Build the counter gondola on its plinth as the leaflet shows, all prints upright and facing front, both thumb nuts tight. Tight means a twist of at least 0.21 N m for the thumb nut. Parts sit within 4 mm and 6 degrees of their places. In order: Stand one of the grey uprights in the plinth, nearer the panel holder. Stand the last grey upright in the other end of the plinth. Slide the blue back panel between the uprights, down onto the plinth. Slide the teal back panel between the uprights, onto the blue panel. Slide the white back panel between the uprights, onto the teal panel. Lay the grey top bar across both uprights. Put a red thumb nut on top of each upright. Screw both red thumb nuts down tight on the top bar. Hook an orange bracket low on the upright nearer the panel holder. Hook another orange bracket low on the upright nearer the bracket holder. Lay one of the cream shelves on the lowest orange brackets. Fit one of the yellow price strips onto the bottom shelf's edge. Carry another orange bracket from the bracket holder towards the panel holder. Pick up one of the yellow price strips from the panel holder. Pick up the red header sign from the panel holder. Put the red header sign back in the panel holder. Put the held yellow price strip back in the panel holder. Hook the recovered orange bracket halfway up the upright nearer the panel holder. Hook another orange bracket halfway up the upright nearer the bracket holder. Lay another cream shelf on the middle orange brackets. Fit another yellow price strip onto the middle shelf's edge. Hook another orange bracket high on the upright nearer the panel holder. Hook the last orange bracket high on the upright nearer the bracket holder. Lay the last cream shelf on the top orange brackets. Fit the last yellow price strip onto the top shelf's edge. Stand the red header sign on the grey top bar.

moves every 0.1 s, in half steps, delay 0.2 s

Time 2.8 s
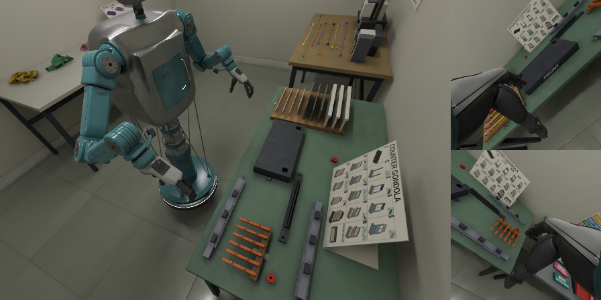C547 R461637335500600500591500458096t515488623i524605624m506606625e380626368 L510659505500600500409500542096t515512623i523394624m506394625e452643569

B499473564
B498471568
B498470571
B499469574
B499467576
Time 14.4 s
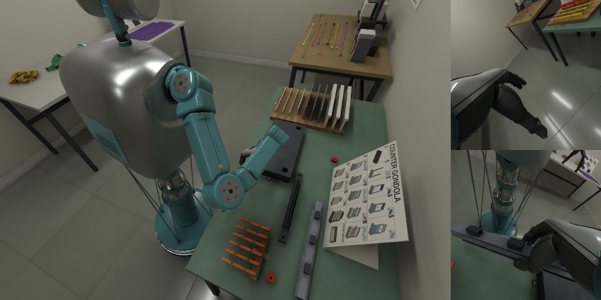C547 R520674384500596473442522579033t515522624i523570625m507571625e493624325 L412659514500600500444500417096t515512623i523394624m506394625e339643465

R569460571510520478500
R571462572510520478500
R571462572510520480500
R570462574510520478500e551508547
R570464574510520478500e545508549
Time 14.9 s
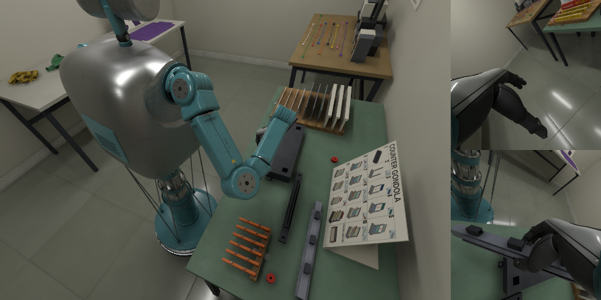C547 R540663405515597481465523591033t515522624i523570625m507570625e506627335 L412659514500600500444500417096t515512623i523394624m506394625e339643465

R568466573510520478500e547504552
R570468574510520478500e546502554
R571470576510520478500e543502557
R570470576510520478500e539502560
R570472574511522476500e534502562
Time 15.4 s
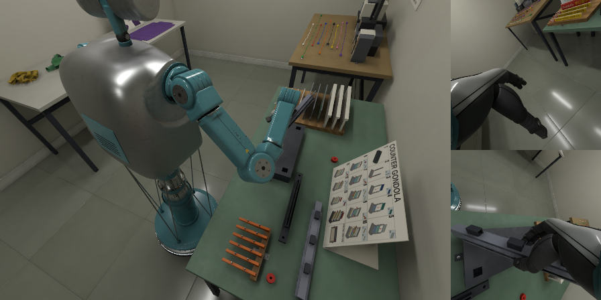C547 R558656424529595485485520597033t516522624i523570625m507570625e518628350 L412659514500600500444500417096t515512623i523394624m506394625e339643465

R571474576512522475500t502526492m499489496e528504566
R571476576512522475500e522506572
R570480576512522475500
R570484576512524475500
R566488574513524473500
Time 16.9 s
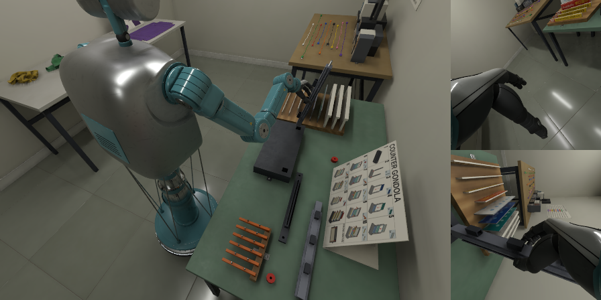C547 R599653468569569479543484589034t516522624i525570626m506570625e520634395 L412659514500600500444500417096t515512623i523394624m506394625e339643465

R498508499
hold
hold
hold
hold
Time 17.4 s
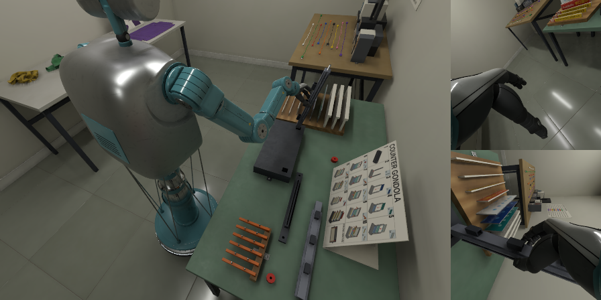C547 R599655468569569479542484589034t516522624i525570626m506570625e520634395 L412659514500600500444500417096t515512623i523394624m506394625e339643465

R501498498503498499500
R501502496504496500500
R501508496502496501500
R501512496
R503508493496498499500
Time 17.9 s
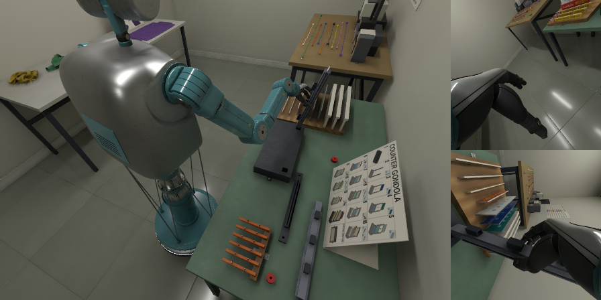C547 R600656468569570482540483590034t516522624i525570626m506570625e520634394 L412659514500600500444500417096t515512623i523394624m506394625e339643465

R504502491494500498500
R500500496494500498500
R497498503493500497500
R496498511491500496500
R494496515491500496500
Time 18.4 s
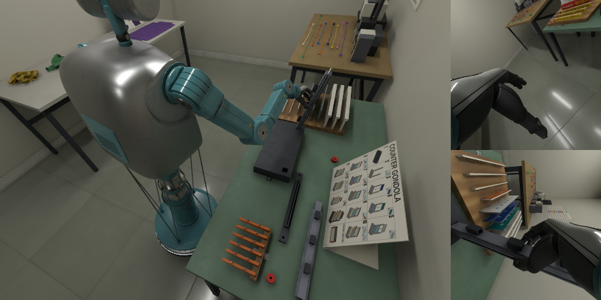C547 R600657467571567479540487591034t516522624i525570626m506570625e520634394 L412659514500600500444500417096t515512623i523394624m506394625e339643465

R494498515491500496500
R494498517491500496500
R494498517491500496500t499526493i497484495m500490497
R494498517491500496500
R494498517490500498500
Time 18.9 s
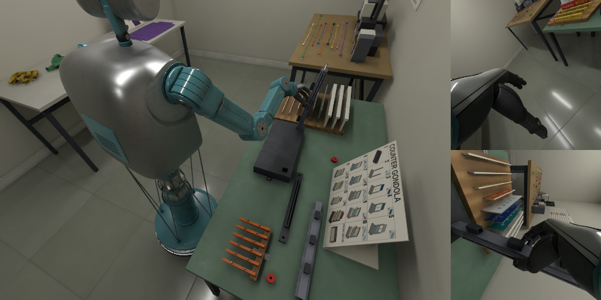C547 R599657471573563473539493592034t516522624i524570625m507570625e519633399 L412659514500600500444500417096t515512623i523394624m506394625e339643465

R494498517492500499500
R492500514493500497500
R492502514493500497500
R494504517493500497500
R494506515
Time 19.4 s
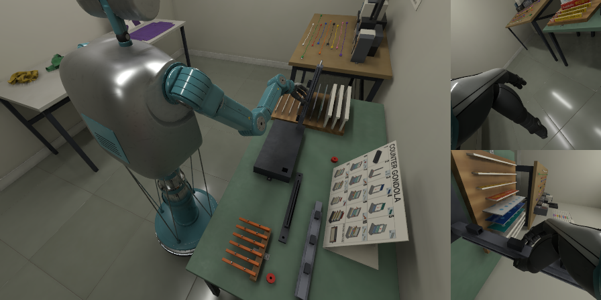C547 R597657475575559469539498592034t515521624i523570625m507570625e519632404 L412659514500600500444500417096t515512623i523394624m506394625e339643465

R497508507
R499510502502500501500
hold
hold
hold
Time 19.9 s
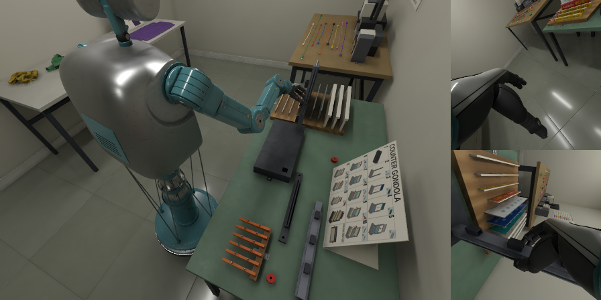C547 R597659477575558469539499592034t514521624i523570625m507570625e518632406 L412659514500600500444500417096t515512623i523394624m506394625e339643465

R498510499
R498520499
R498530499
R500530500
R500528500
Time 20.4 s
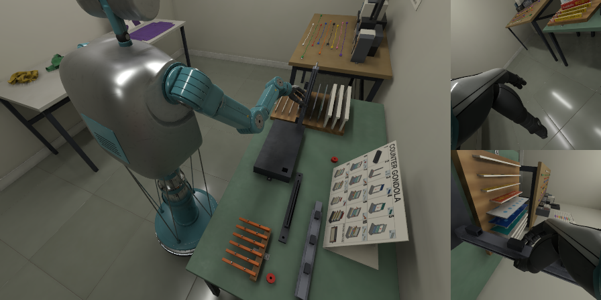C547 R596664477575559468540499592034t514521624i523570625m507570625e517632406 L412659514500600500444500417096t515512623i523394624m506394625e339643465

R500520500
hold
hold
R500502500t502526493
hold
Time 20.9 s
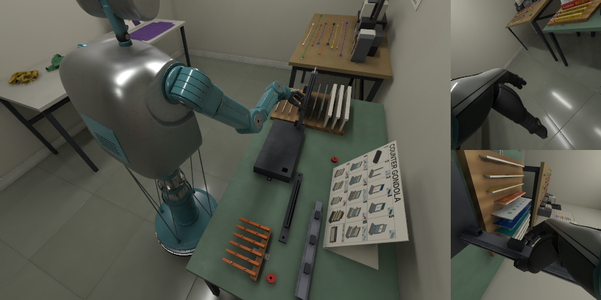C547 R596667477575558468540499592037t514519624i523571625m506571625e516633407 L412659514500600500444500417096t515512623i523394624m506394625e339643465

Rt502520495i499488497m499493498
Rt500507499i500496499m500497499
Rt500499500i500501500m500501500
Rt500499500i500501500
Rt500499500i500502500m500502500
Rt500498500i500502500m500502500
Rt500495500i500506500m500506500
Rt501490500i500511500m500511500
R500500500t501490500i500511500m500511500
Rt501494500
hold
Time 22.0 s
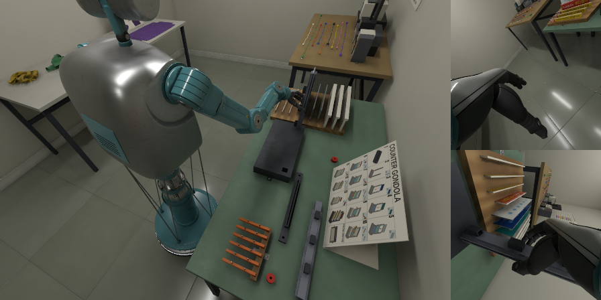C547 R596668477575558468539499592057t515510625i523582625m507582625e516633407 L412659514500600500444500417096t515512623i523394624m506394625e339643465

hold
R497498501
R490492505
R479484509
R464472516
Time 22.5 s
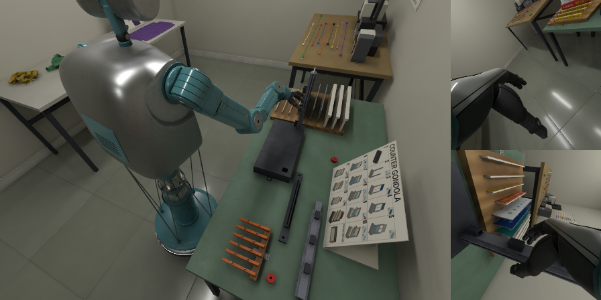C547 R595666477575558469539499592062t515508625i523585625m507585625e516633407 L412659514500600500444500417096t515512623i523394624m506394625e339643465

R452462520502500501500
R446466514504502501500
R446476501506506502500
R444488479511512506500
R442498456516518508500
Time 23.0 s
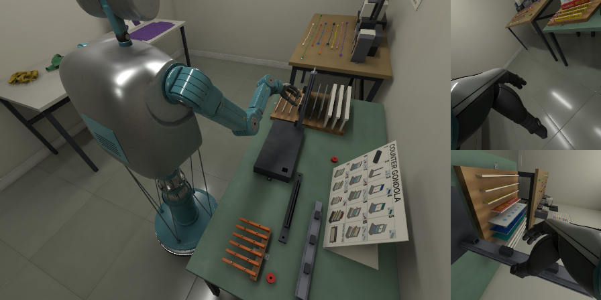C547 R583659480574560469541497591062t515508625i523585625m507585625e511636406 L412659514500600500444500417096t515512623i523394624m506394625e339643465

R445506432518522509500
R452510413519526507500
R466516399519530507500
R477518393518532509500
R484520391518532509500
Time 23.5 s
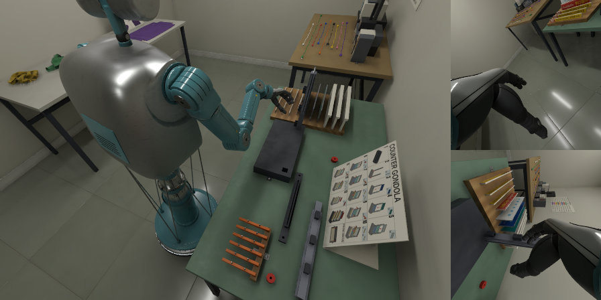C547 R570661461562571466559486580062t515508625i523585625m507585625e501646392 L412659514500600500444500417096t515512623i523394624m506394625e339643465

R488520391517530506500
R493522390515530506500
R497522390514530508500
R499522390514530508500
R501524391515530506500
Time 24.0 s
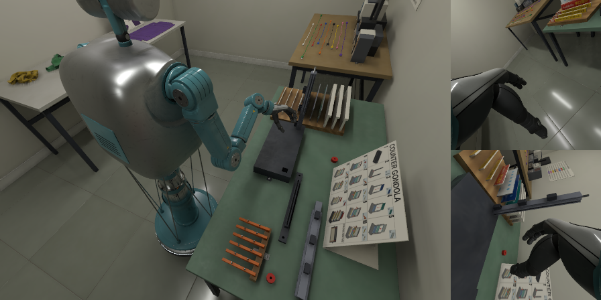C547 R567667431546581464579481558062t515508625i523585625m507585625e491650373 L412659514500600500444500417096t515512623i523394624m506394625e339643465

R501524391513528505500e465494440
R503524392513528505500e467490440
R505524391515528506500
R507526391515528506500
R507528391515528506500
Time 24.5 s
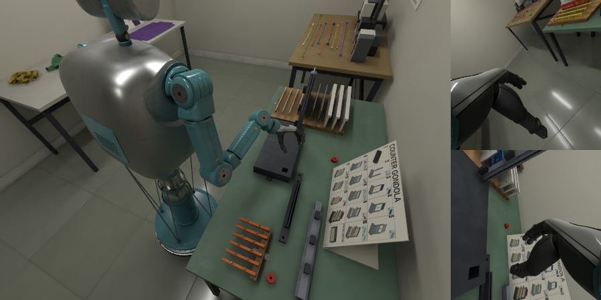C547 R567674399531589466593479530062t515508625i523585625m507585625e481648357 L412659514500600500444500417096t515512623i523394624m506394625e339643465

R507528391513526505500
R507528391514526503500
R507528391516528504500
R509530392515528506500
R510530390515526506500
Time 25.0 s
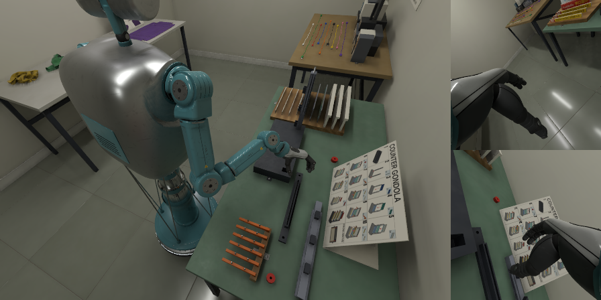C547 R569681373519594472598481505062t515508625i523585625m507585625e474645348 L412659514500600500444500417096t515512623i523394624m506394625e339643465

R510530390516526504500e497484469
R509532392518526505500e503484471
R508534394518528505500e507486475
R508536394517526506500e513486477
R507538398517524506500e519484479
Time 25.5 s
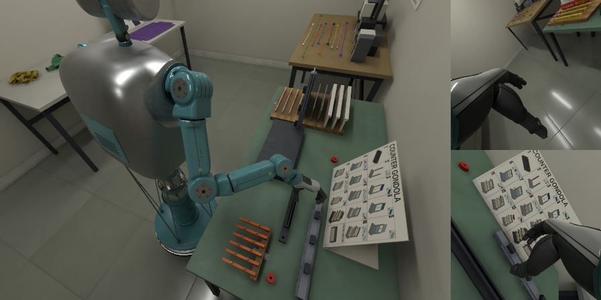C547 R572690345509598484597488479062t515508625i523585625m507585625e473641340 L412659514500600500444500417096t515512623i523394624m506394625e339643465

R506536406518524505500e522484481
R504532422516520504500
R504526439511516504500
R503518458507510503500
R500510477506506502500
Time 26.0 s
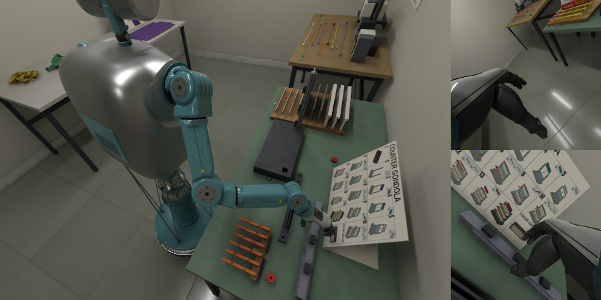C547 R574700321501600498591499458062t515508625i523585625m507585625e479637335 L412659514500600500444500417096t515512623i523394624m506394625e339643465

R500504489
hold
R500500500
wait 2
Rt500507500i500494500m500494500
Rt500513500i500489500m500489500
Rt500513500i500488500m500488500
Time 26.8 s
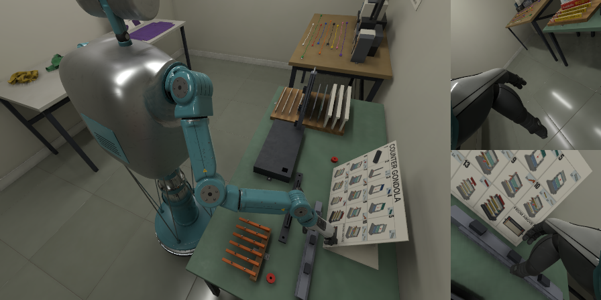C547 R574700319500600500590500457061t515508625i523585625m507585625e481636334 L412659514500600500444500417096t515512623i523394624m506394625e339643465

Rt500511500i500488500m500488500
Rt500501500i500499500m500499500
Rt501510498i500495499m500495499
Rt500503500i500496500m500496500
Rt500501500i500498500m500498500
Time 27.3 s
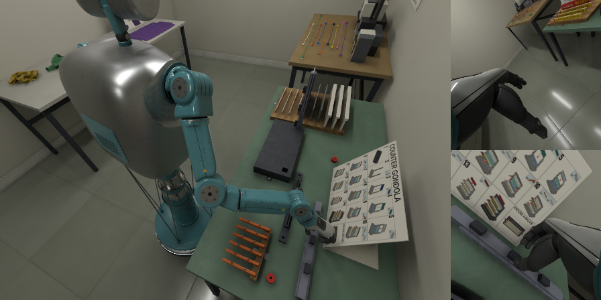C547 R574700319500600500590500457034t515522625i523571625m507572625e481636334 L412659514500600500444500417096t515512623i523394624m506394625e339643465

Rt500508498i500496499m500496499
Rt500501500i500499500m500499500
R500506500t500506499i500497500m500497500
R498514499t501510497i499494499m500494498
R498526499t500497501i500501501m500501501
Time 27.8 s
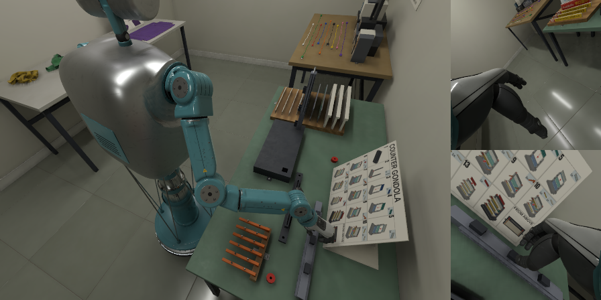C547 R574701319500600500590500457022t515530623i524566625m507566625e481637335 L412659514500600500444500417096t515512623i523394624m506394625e339643465

R498536499i501503501
R500534500m500504501
R500524500m500501500
R500514500
hold
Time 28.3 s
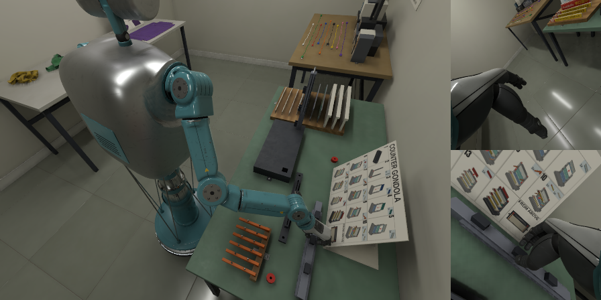C547 R573708319500600500590500457024t515528624i524567626m507567625e483638337 L412659514500600500444500417096t515512623i523394624m506394625e339643465

hold
hold
Rt500506500i500493500m500495500
hold
Rt500506500i499493500m500495500
Rt500505500i499493500m500495500
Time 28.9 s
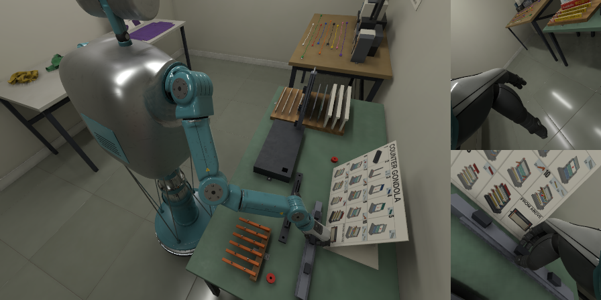C547 R574709319500600500590500457017t515531625i524562626m507563625e483638337 L412659514500600500444500417096t515512623i523394624m506394625e339643465

Rt500500499i500498499m500495500
Rt500503499i500496499m500499500
Rt501509497i499494498m500498498
Rt501515496i499493498m499497498
Rt501516495i498492497m499495497
hold
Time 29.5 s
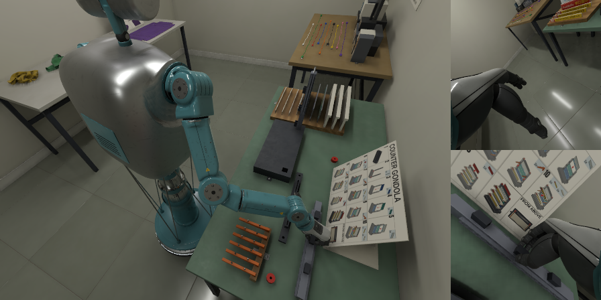C547 R573709319500600500590500457012t515533624i524559626m506560625e483638337 L412659514500600500444500417096t515512623i523394624m506394625e339643465

R495500502
R486500508m500495498
R481498512
R481498512
R486500508500502500500
R494500504
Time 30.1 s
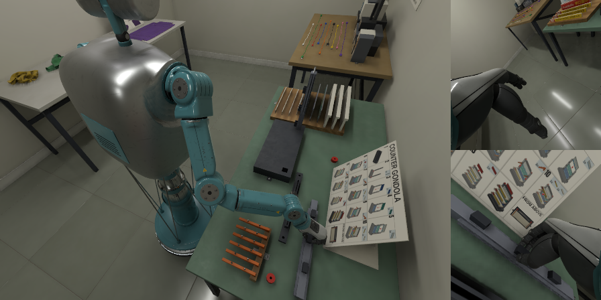C547 R570709321500600500590500457012t514533624i524560626m506561625e479639338 L412659514500600500444500417096t515512623i523394624m506394625e339643465

R499498502500500500500
hold
R500500500t503514496i499491497
Rt502507498i499496499m500497499
Rt499500500i499500500m500500501
Rt500499500i500501500m500501500
Rt500499500i500502500m500502500
Rt500498500i500502500m500503500
Rt500498500i500503500m500503500
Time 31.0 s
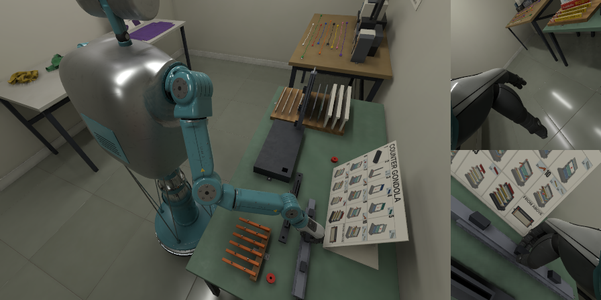C547 R569709321500600500590500456016t514531624i524561626m506562625e478639338 L412659514500600500444500417096t515512623i523394624m506394625e339643465

Rt501492500i500509500m500508500
Rt501487500i500514500m500513500
Rt501484500i500516500m500516500
Ri500511499m500511500
Ri500506499
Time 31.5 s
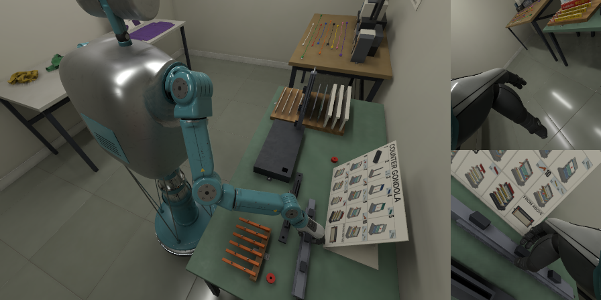C547 R569709321500600500590500456047t515516625i524578626m506578626e478639338 L412659514500600500444500417096t515512623i523394624m506394625e339643465

hold
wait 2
R499502497
R497510492
R494516487
R492520486
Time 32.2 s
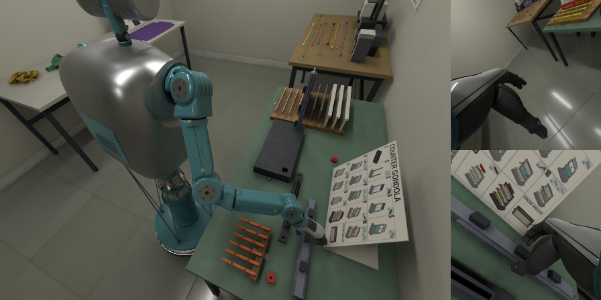C547 R569710321500600500590500456054t515512625i524581625m506581626e478639338 L412659514500600500444500417096t515512623i523394624m506394625e339643465

R490522486
R492518486500498500500
R497510492
hold
hold
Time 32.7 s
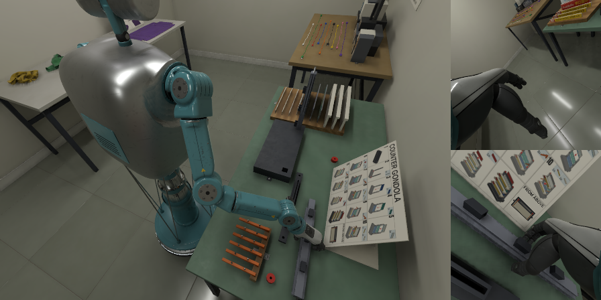C547 R567715317500600500590500457054t515512625i524581625m506581626e478639337 L412659514500600500444500417096t515512623i523394624m506394625e339643465

R500500500
hold
Rt500507500i500495500m500495500
hold
Rt500506500i500495500m500495500
Rt500505500i500495500m500494500
Rt500504500i500495500m500494500
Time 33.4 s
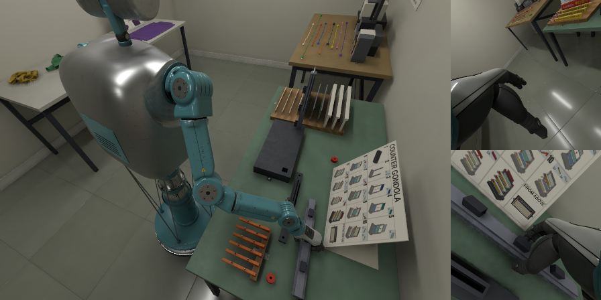C547 R567715317500600500590500457044t515518625i524577625m506577626e478639337 L412659514500600500444500417096t515512623i523394624m506394625e339643465

Rt500504500i500495500m500494500
Rt500501500i500495500m500500499
Rt500505499i500498500m500497499
Rt501516496i499494498m500492497
Rt502526493i499489497m499487496
Rt503527492i498488497m499486496
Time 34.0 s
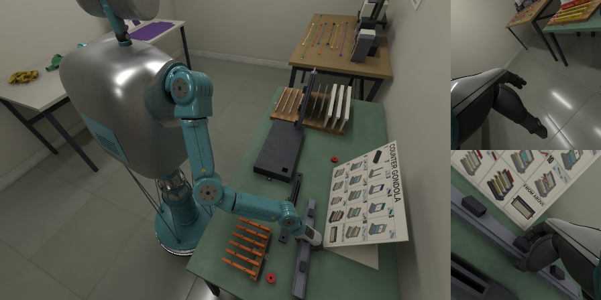C547 R567715317500600500590500457034t515522624i524571625m507572625e478639337 L412659514500600500444500417096t515512623i523394624m506394625e339643465

Rt503527492i498487497m499485496
R500494500
R500482500
R503458499m500486495
R500432500
R500424504496498499500
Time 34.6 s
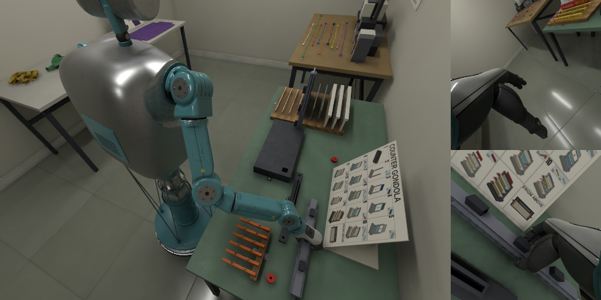C547 R567709317500600500590500457033t516523624i523571625m506571626e477638336 L412659514500600500444500417096t515512623i523394624m506394625e339643465

R500434511491494496500
R500444517485488494500
R498448527479482492500
R497448535476478489500
R496446544475476488500
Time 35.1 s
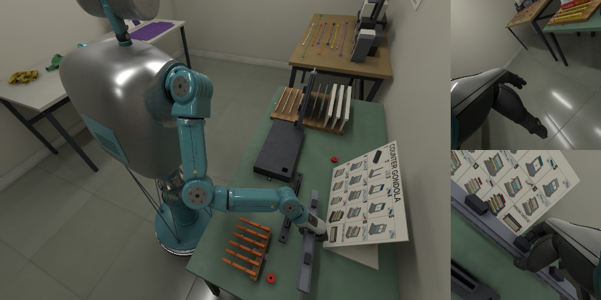C547 R567694321505599489593492465033t516523624i523571625m507571626e470636333 L412659514500600500444500417096t515512623i523394624m506394625e339643465

R496446550473476487500t501527491i499488497
R496446554473476487500
R498444557473476487500
R496444561472476489500e484492492
R497446565472476489500e495480474
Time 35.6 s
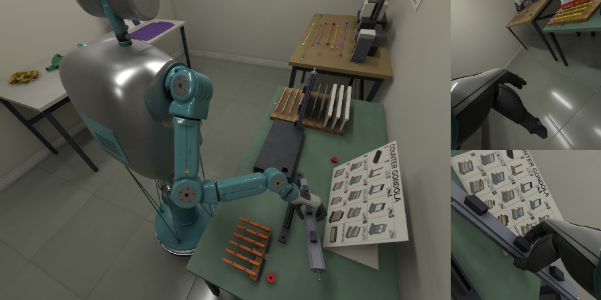C547 R566679333521592468596474490033t516523624i523571625m507571625e461637335 L412659514500600500444500417096t515512623i523394624m506394625e339643465

R497448565473476487500e505472465
R496450567473476487500e508478473
R495452569473476487500e508492490
R496452571473476487500e508502501
R496454571472476489500
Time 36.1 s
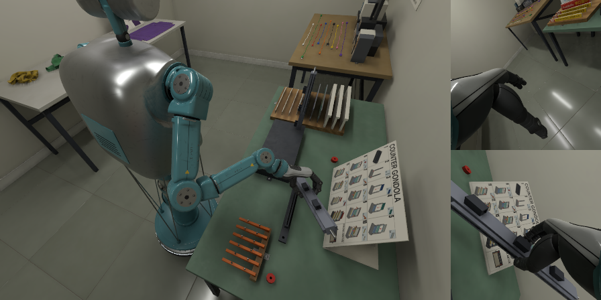C547 R566665350540578452591465519033t516523624i523571625m507571625e461633330 L412659514500600500444500417096t515512623i523394624m506394625e339643465

R495458569472476489500
R495462569473476487500
R496466567473476487500
R497470565473476487500
R495474562473476487500t500527492i499488497
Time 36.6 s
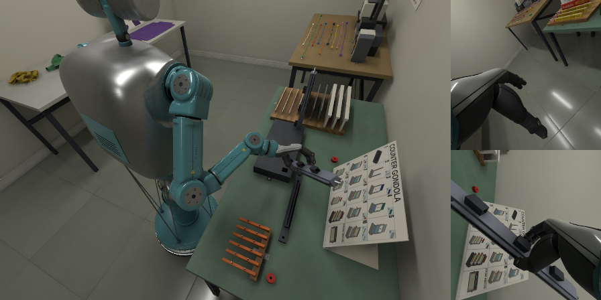C547 R565653370562557445578464551033t516523624i523571625m507571625e464634332 L412659514500600500444500417096t515512623i523394624m506394625e339643465

R497480559472476489500e524500498
R496484554472476489500e526498495
R496490550473476487500e522496493
R496496545473476487500
R498500540475478488500
